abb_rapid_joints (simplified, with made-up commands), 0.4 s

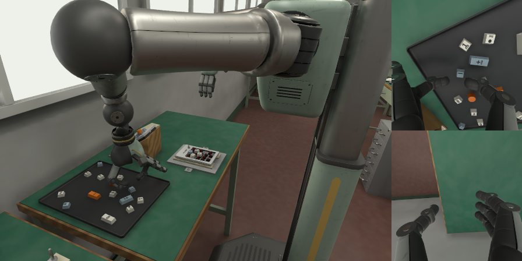R joints 125 65 -125 126 -80 10 58, 415 -333 173, -1 0 -100, 1 100 0, 72, tips 0 -45 145, 23 44 147, 0 44 147, -23 44 147. L joints 97 56 -119 114 -65 -1 28, 439 281 32, -4 -7 -100, 46 88 -9, 25, tips 0 22 129, 23 -101 131, 0 -20 131, -23 -102 129. Torso joints 708. Base. Camera 51 759 479, 33 -85 -41, -93 -38 3
T_ROB_R: MoveAbsJ [125.2,64.5,-124.7,126.3,-79.9,10.3,58.5], v10, fine, tool0;
T_ROB_R: g_MoveTo 71.7;
T_ROB_R: Set_thumb [0.0,-44.9,145.1];
T_ROB_R: Set_index [23.0,44.5,146.9];
T_ROB_R: Set_middle [0.0,44.5,146.9];
T_ROB_R: Set_ring [-23.0,44.0,147.1];
T_ROB_L: MoveAbsJ [96.7,55.9,-118.5,113.8,-65.2,-1.3,28.3], v10, fine, tool0;
T_ROB_L: g_MoveTo 24.8;
T_ROB_L: Set_thumb [0.0,22.3,129.1];
T_ROB_L: Set_index [23.0,-100.8,130.8];
T_ROB_L: Set_middle [0.0,-20.2,130.7];
T_ROB_L: Set_ring [-23.0,-102.3,129.5];
Set_torso [707.5];
Set_base [0.0,0.0,0.0];

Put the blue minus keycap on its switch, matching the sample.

T_ROB_R: Set_thumb [0.0,-45.3,145.1];
T_ROB_R: Set_index [23.0,44.4,146.8];
T_ROB_R: Set_middle [0.0,44.5,146.4];
T_ROB_R: Set_ring [-23.0,44.6,147.8];
T_ROB_L: MoveAbsJ [96.0,55.7,-118.8,113.2,-64.6,-2.0,27.5], v10, fine, tool0;
T_ROB_L: g_MoveTo 24.7;
T_ROB_L: Set_thumb [0.0,22.6,129.9];
T_ROB_L: Set_index [23.0,-103.5,128.2];
T_ROB_L: Set_middle [0.0,-20.1,130.7];
T_ROB_L: Set_ring [-23.0,-103.0,129.1];
Set_base [0.0,0.1,0.0];
